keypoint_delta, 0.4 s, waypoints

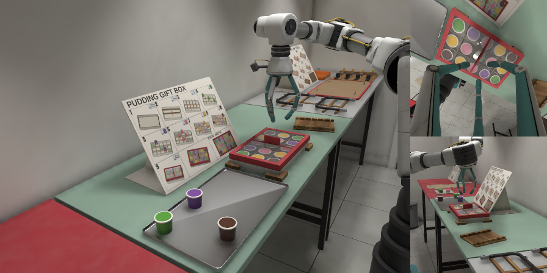R 234 329 997, 0 100 -1, 58 1 81, 50, tips 0 -31 199, 27 15 200, -27 16 199. Base. Camera 482, -1 37 93, 100 4 0

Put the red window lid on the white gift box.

R514465491498501498503500506t500500500i500500500m500500500 B500500500
